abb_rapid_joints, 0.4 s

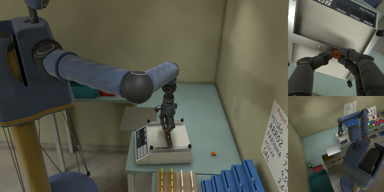R joints 105 70 -118 117 -76 -2 53, 604 -485 128, 0 0 -100, 13 99 0, 13, tips 0 -19 175, 15 17 177, -15 16 177. Torso joints 748. Base. Camera -79 -1553 1048, 39 78 -49, 89 -45 -1
MoveAbsJ [105.5,70.1,-117.9,117.3,-75.7,-1.9,53.1], vmax, fine, tool0;
g_MoveTo 13.0;
Set_thumb [0.0,-18.8,175.5];
Set_index [15.2,17.0,176.9];
Set_middle [-15.2,16.3,176.9];
Set_torso [748.4];
Set_base [0.0,0.0,0.0];

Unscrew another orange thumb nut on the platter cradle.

MoveAbsJ [106.9,69.8,-119.6,117.3,-75.1,-1.7,7.7], vmax, fine, tool0;
g_MoveTo 0.0;
Set_thumb [0.0,-10.0,171.8];
Set_index [15.2,11.0,174.9];
Set_middle [-15.2,12.1,175.6];
Set_torso [747.2];
Set_base [0.2,-0.1,0.0];
